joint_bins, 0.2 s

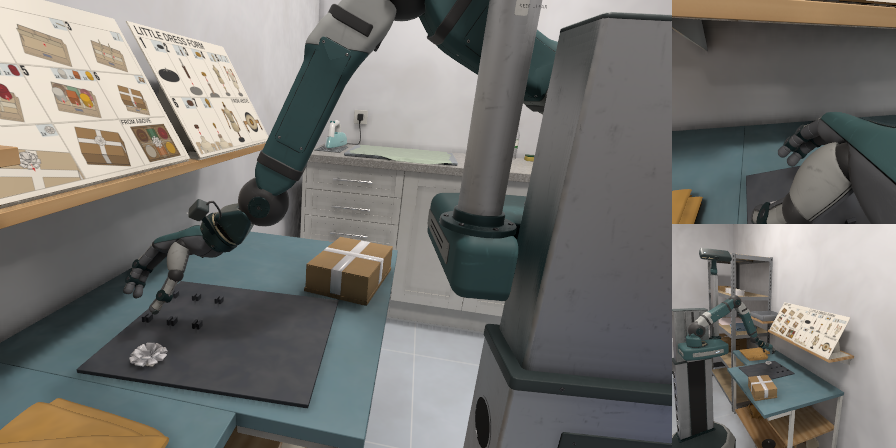R joints -93 51 105 -27 52, -5 638 126, -49 37 -79, 60 80 0, 60, tips 15 9 125, 21 85 126, 4 84 126. Torso joints 680. Base. Camera -557 317 439, 95 6 -30, 8 -100 6

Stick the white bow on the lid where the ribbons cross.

129 142 123 120 128 159 128 128 128 128 128 128 128 128 128 128 128 128 128
